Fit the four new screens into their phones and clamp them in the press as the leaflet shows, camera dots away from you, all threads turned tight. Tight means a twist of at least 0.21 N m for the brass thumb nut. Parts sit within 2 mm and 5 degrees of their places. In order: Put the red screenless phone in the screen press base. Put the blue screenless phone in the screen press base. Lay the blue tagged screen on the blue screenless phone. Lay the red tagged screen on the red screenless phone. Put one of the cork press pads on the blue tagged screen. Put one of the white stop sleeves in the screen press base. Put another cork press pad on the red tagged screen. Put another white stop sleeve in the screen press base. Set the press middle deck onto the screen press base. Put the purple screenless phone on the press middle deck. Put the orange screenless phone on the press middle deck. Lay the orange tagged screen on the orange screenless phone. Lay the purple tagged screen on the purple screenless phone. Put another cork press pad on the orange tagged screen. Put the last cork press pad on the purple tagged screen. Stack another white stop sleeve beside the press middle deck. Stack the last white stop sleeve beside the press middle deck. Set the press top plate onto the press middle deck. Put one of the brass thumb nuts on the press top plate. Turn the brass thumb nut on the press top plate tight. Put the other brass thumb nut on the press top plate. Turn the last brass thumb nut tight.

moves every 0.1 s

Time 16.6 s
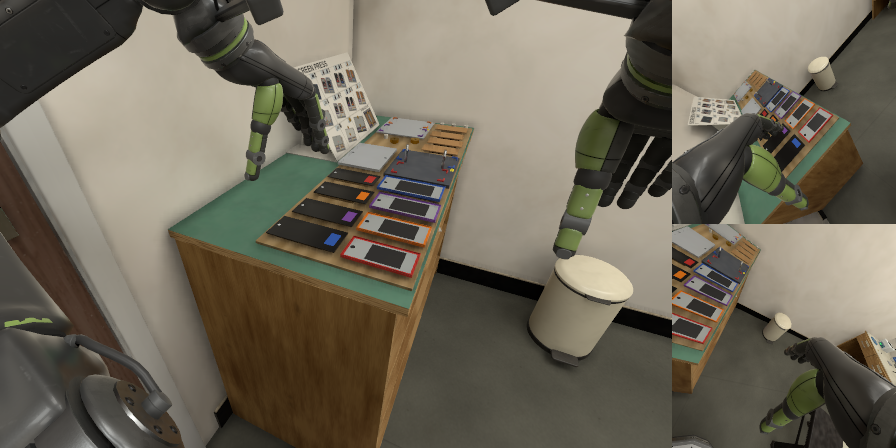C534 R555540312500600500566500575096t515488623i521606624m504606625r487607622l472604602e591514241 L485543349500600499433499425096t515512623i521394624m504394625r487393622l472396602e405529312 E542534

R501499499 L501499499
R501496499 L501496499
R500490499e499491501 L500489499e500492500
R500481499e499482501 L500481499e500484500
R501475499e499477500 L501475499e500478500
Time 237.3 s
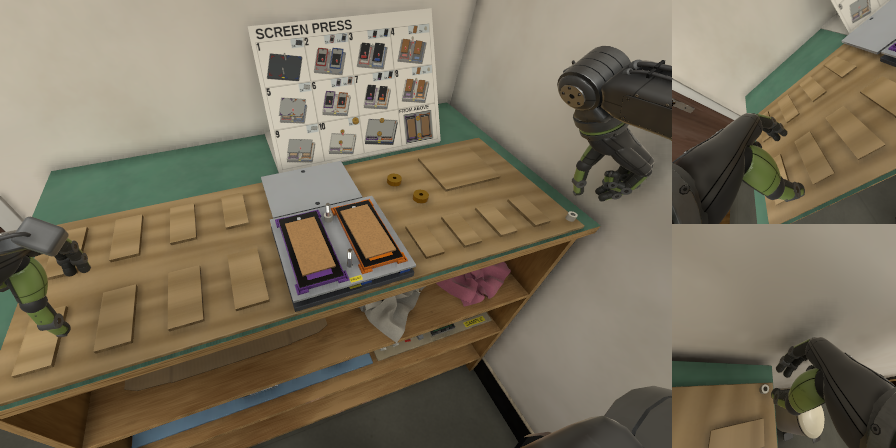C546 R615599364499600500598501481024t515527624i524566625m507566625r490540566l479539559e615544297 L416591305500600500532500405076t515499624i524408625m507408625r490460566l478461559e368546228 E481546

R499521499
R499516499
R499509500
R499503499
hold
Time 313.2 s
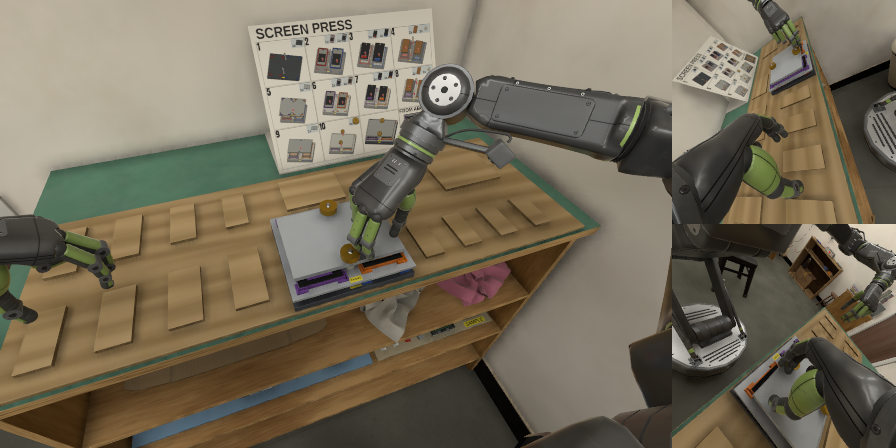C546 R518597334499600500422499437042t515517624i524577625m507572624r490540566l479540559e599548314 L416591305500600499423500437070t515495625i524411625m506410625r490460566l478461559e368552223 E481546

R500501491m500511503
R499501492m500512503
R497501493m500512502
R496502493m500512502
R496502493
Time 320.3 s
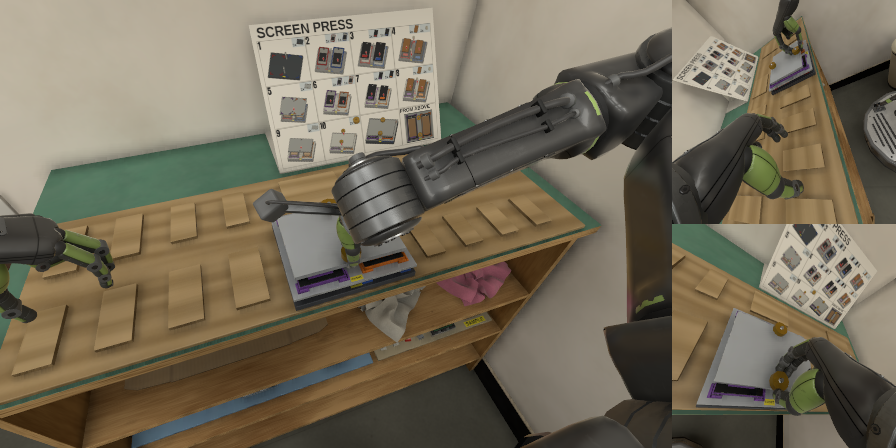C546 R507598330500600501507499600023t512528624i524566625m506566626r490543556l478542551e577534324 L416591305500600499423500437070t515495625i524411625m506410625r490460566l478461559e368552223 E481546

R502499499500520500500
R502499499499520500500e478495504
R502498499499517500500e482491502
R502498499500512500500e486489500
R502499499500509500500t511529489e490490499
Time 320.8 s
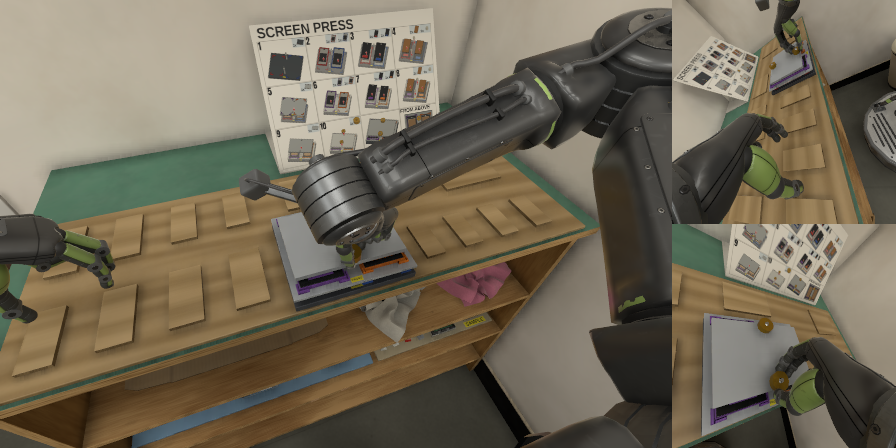C546 R507598330500600501536499593023t511528624i525566625m505566625r490543556l478542551e568531325 L417591305500600499423500437070t515495625i524411625m506410625r490460566l478461559e368552223 E481546

R502498499500507500500e491491498
R502498499500507500500e492490498
R502499499500507500500
R502499499499507500500e493493499
R502498499499507500500t512529489
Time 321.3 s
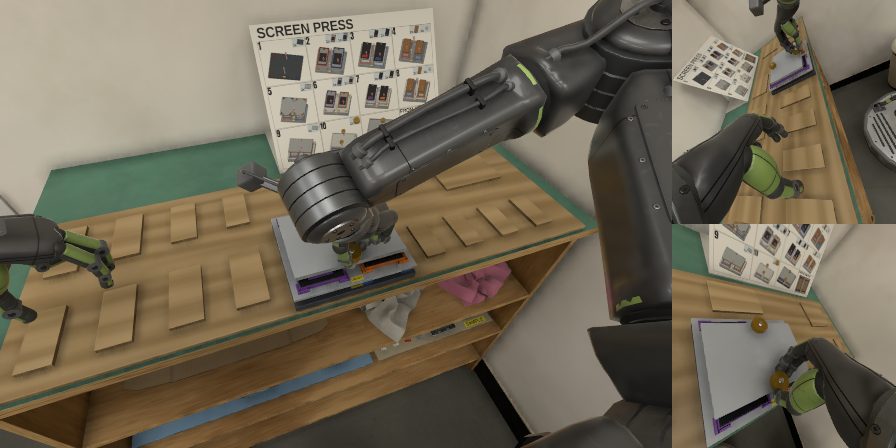C546 R507598330500600501548499588022t512528624i525565625m505566625r490543556l478542551e564527325 L417591305500600499423500437070t515495625i524411625m506410625r490460566l478461559e368552223 E481546

R502498499500507500500
R502499499500507500500e493496499
R501499499500500500500e500500500
Rt513529489i496485495
hold
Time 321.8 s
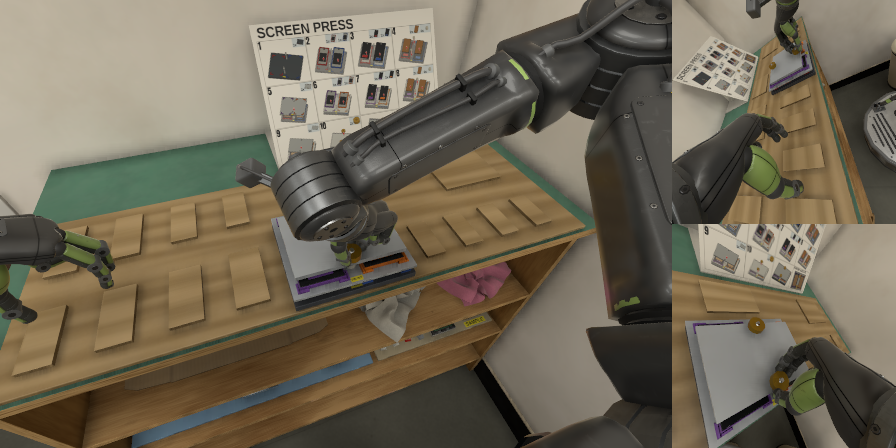C546 R506598330500600501552499585023t513528624i525566625m505566625r490543556l478542551e563526325 L417591305500600499423500437070t515495625i524411625m506410625r490460566l478461559e368552223 E481546

hold
hold
R502499499t511528489i497486495m500487494
R502499499500498500500t505514496i498493498m500493497
R503499499499495500500t499500500i500501500m500500501
R503499499499495500500t500498500i500502500m500502500
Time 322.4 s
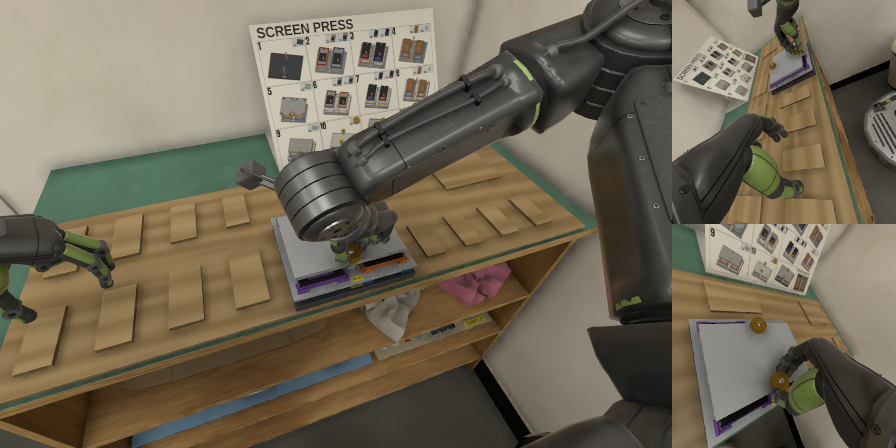C546 R507598330500600501548499588025t514527624i524567625m505566626r490543556l478542551e564527325 L416591305500600499423500437070t515495625i524411625m506410625r490460566l478461559e368552223 E481546

R502499499500496500500t500496500i500504500m500504500
R501499500500497500500t500490500i500509500m500510500r500499502l500499501
R501497500500497500500i499510500m500508500r500499504l501497503
R501490500t501495500i500504500m501505500r500497505l500498505
R501482499r500499506l500499503
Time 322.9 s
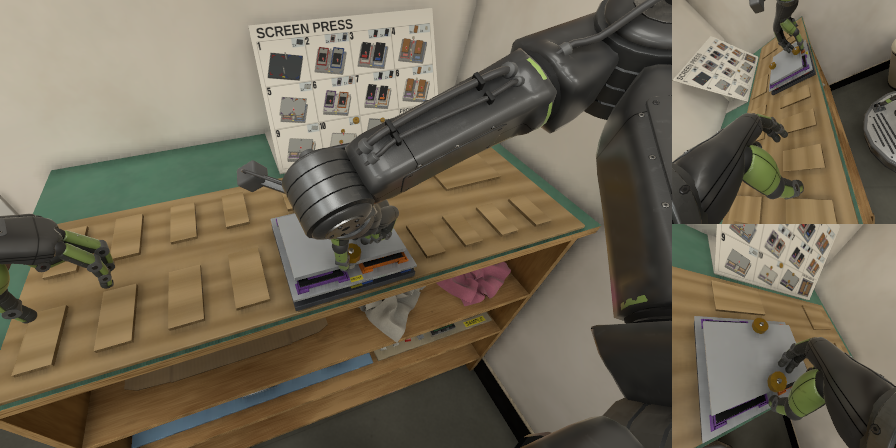C546 R507596330501600500543499590045t514517624i524577625m506576626r490541560l479539554e566526324 L416591305500600499423500437070t515495625i524411625m506410625r490460566l478461559e368552223 E481546

R501480499t500501500i500498500l500500502
R501482499t500501500r500501503l501500502
R501489500r500500502
R501496500l500500502
Rr500499501l500500502
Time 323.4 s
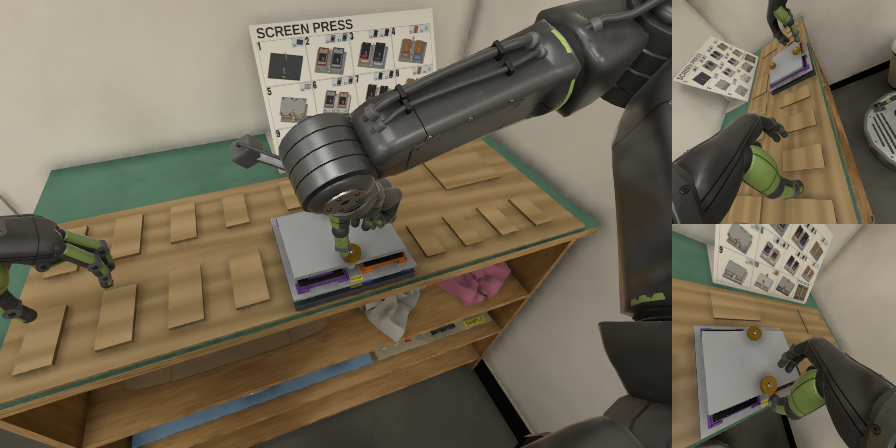C546 R507589330501600500543499590043t515518624i524576625m506576626r490541565l479539558e567523323 L416591305500600499423500437070t515495625i524411625m506410625r490460566l478461559e368552223 E481546

hold
Rr500500501
hold
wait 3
R502490499e501492496
R502480499e503482491
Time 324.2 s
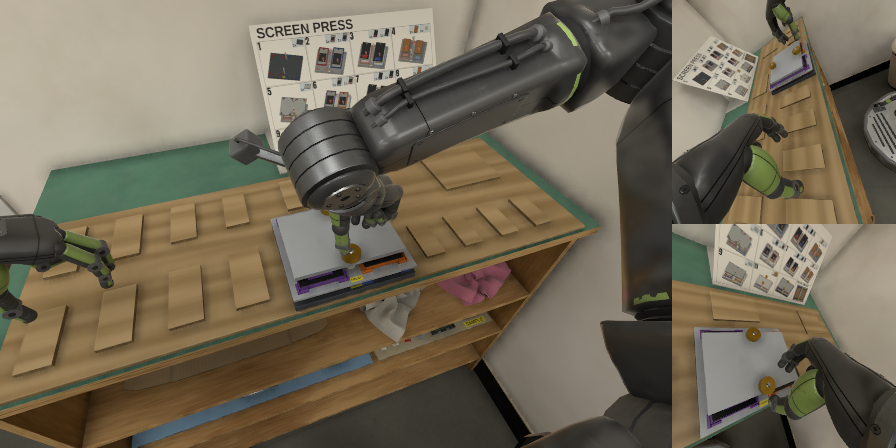C546 R507588330501600500543499590043t515518624i524576625m506576626r490540566l479539559e568521322 L416591305500600499423500437070t515495625i524411625m506410625r490460566l478461559e368552223 E481546

R502470499e505475486
R504466500500499500500t500494500i500506500m500505500e510479485
R516473503500492500500t500482500i500518500m500517500e529493486
R531485507500484500500i500517500m500517500e551510486
R544494510500477500500e569524479
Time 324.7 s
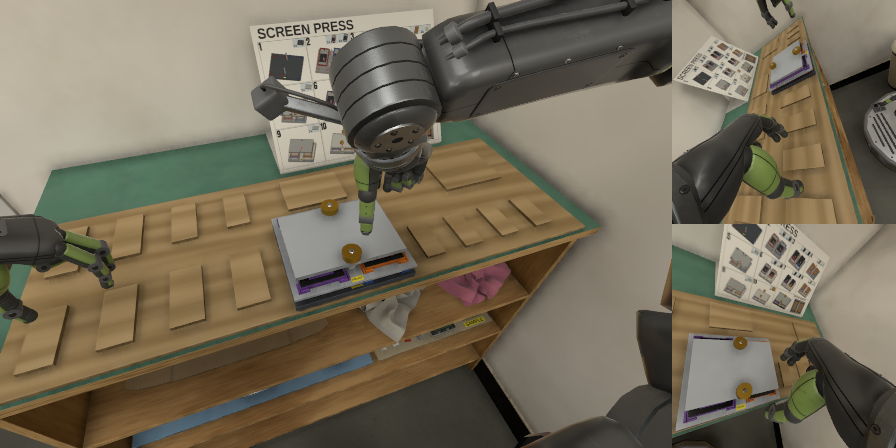C546 R516575332501600500528499596076t515502625i524593626m506593626r490540566l479539559e581516314 L417591305500600499423500437070t515495625i524411625m506410625r490460566l478461559e368552223 E481546

R550498512500474500500t500496500e577537470
R551500512500472500500e575546460
R550500511500472500500
R547499510500474500500
R542500510500476500500
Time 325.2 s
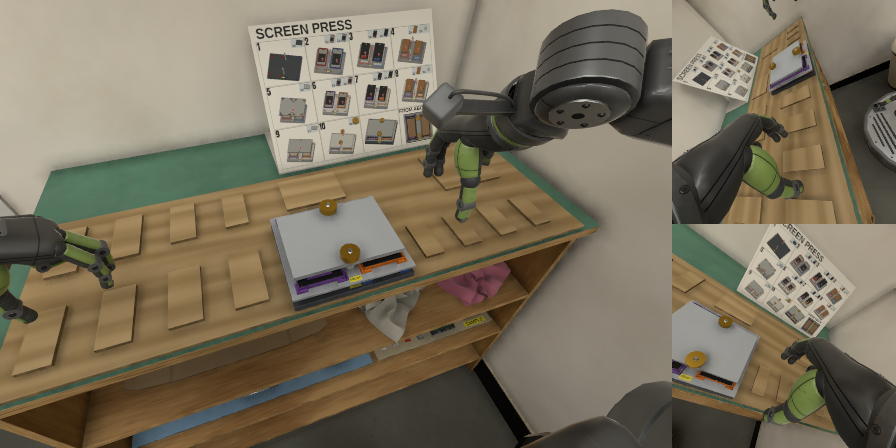C546 R541575338500600500478500598080t515499625i524594625m506594626r490540566l479539559e616540293 L416591305500600499423500437070t515495625i524411625m506410625r490460566l478461559e368552223 E481546

R528504506500484499500
R514508503501493499500
R503506500
R500502499
R500499500500500500500
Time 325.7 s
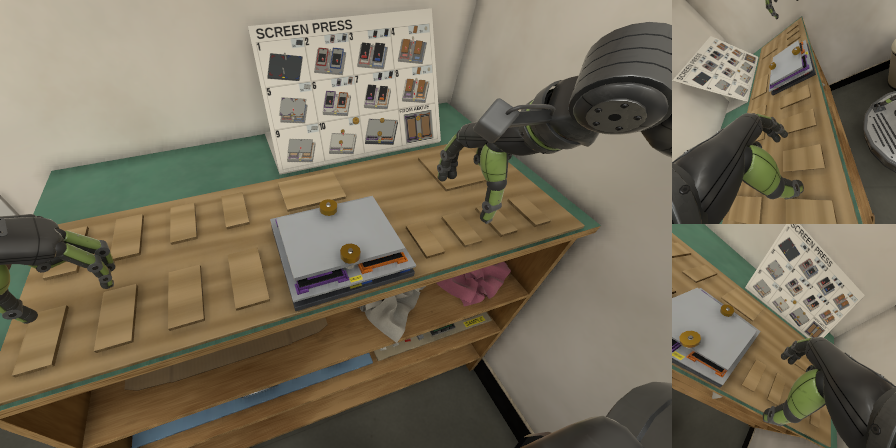C546 R547577339500600500468500595080t515499625i524594625m506594626r490540566l479539559e622549285 L416591305500600499423500437070t515495625i524411625m506410625r490460566l478461559e368552223 E481546

R500499500
hold
hold
hold
hold
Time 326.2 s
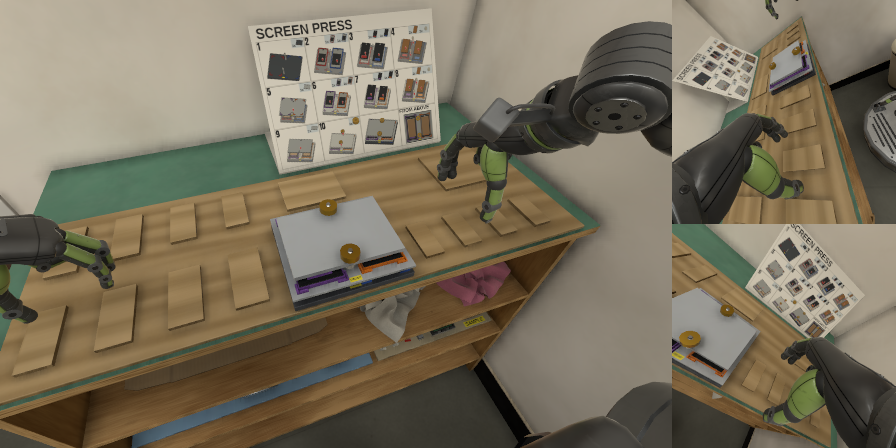C546 R547577340500600500468500595080t515499625i524594625m506594626r490540566l479539559e622549285 L416591305500600499423500437070t515495625i524411625m506410625r490460566l478461559e368552223 E481546

hold
hold
hold
hold
hold
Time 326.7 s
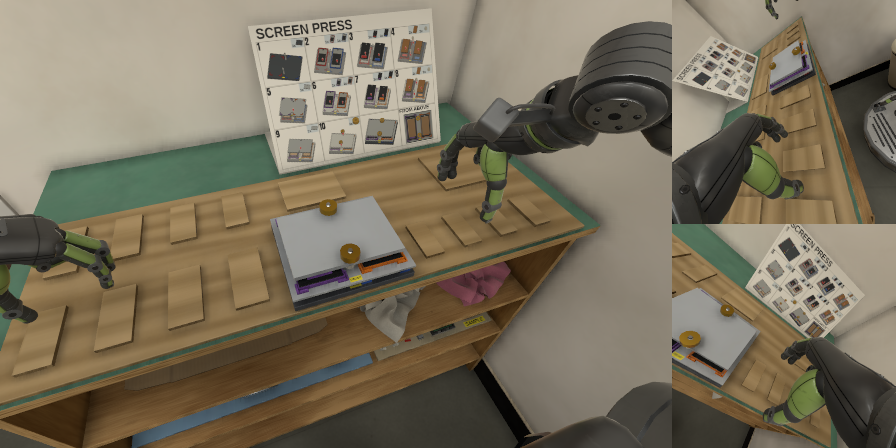C546 R547577340500600500468500595080t515499625i524594625m506594626r490540566l479539559e622549285 L416591305500600499423500437070t515495625i524411625m506410625r490460566l478461559e368552223 E481546

done
